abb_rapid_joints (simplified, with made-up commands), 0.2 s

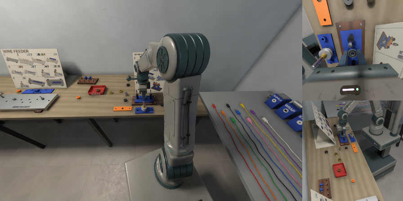R joints 12 16 14 111 -5 54 -68, 501 -1 52, 0 0 -100, 95 -31 0, 28. Torso joints 344. Camera -1 123 556, 64 -23 -73, -33 -94 0
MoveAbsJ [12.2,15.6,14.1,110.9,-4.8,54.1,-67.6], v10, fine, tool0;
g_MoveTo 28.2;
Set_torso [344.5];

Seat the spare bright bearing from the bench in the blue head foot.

MoveAbsJ [12.1,16.0,14.1,111.3,-5.0,53.4,-67.5], v30, fine, tool0;
g_MoveTo 0.0;
